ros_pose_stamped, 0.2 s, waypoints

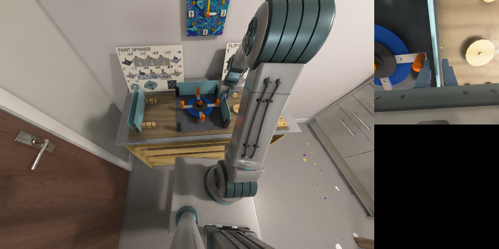R 503 -39 110, 1 0 -100, 12 -99 0, 19. Base. Camera -9 153 660, 51 3 -86, 5 -100 0
pose: {position: {x: 0.5025, y: -0.0387, z: 0.1105}, orientation: {x: -0.998, y: -0.062, z: -0.004, w: 0.000}}
gripper: {position: 0.0193}
base: {forward: 0.0000, left: 0.0000, turn_left: 0.000}

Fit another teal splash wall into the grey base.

pose: {position: {x: 0.5027, y: -0.0387, z: 0.1108}, orientation: {x: -0.998, y: -0.062, z: 0.003, w: 0.002}}
base: {forward: 0.0002, left: 0.0000, turn_left: 0.000}
